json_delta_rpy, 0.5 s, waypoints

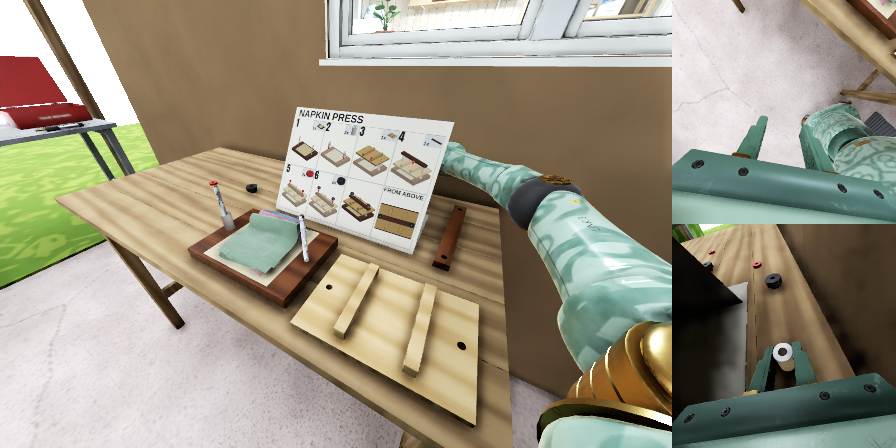R 715 -575 33, 75 33 -57, 40 -92 0, 23. L 449 191 210, 17 0 -99, -63 -77 -11, 45. Base. Head -34 36. Camera 236 -50 367, 67 -46 -58, -57 -82 0

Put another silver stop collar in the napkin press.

{"right": {"position": {"x": -13.5, "y": -5.7, "z": 12.0}, "rotation": {"roll": 0.0, "pitch": 0.1, "yaw": 0.0}, "grip": 0.00}, "left": {"position": {"x": 0.0, "y": -0.1, "z": 0.1}}, "head": {"pan": 0.1, "tilt": 0.0}}
